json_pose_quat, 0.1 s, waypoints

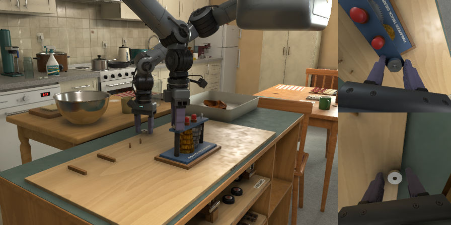R 562 -93 27, 0 0 -100, 97 25 0, 47. L 285 74 141, 0 0 -100, -75 66 0, 40. Base. Camera -235 882 425, 55 -80 -25, -82 -57 1
{"right": {"position": [0.562, -0.093, 0.027], "rotation": [0.000, 0.613, 0.790, 0.000], "gripper": 0.047}, "left": {"position": [0.285, 0.074, 0.141], "rotation": [0.001, 0.410, -0.912, -0.001], "gripper": 0.040}, "base": [0.000, 0.000, 0.000]}

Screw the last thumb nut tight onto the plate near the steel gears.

{"right": {"position": [0.561, -0.093, 0.028], "rotation": [0.001, 0.616, 0.787, 0.000], "gripper": 0.019}, "left": {"position": [0.286, 0.073, 0.141], "rotation": [0.001, 0.411, -0.912, 0.000]}}
